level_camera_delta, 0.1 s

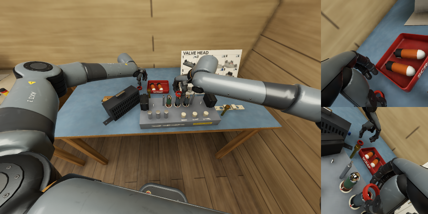R 106 398 456, 1 100 0, -47 0 88, 33, tips 17 21 123, 26 71 124, 6 70 125, -14 43 56. L -133 469 659, 1 100 1, -35 1 -94, 52, tips 17 -12 124, 27 -80 124, 6 -81 124, -13 -41 67. Camera 1357, 0 75 66, 100 0 0

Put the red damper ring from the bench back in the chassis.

R500500500500500500486t501520496i500490498m499490497r500500500 L472530519500501500500t500500500i500500500m500500500r500500500
